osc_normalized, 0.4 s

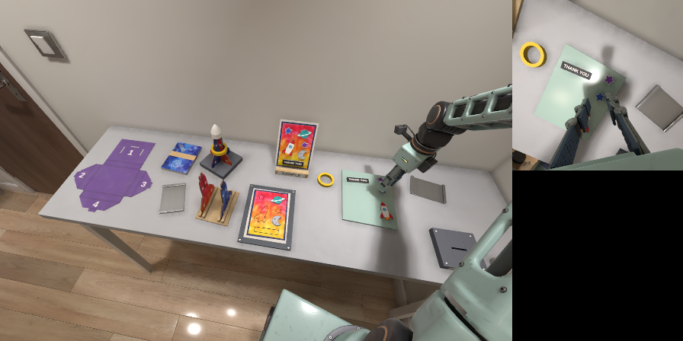R 573 -24 64, 2 6 -100, 85 -53 -1, 35. Base. Camera -12 168 694, 55 27 -79, 45 -89 0

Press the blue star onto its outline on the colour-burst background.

[0.025, -0.034, -0.048, 0.002, -0.005, -0.022, 0.49, 0.000, 0.000, 0.000]
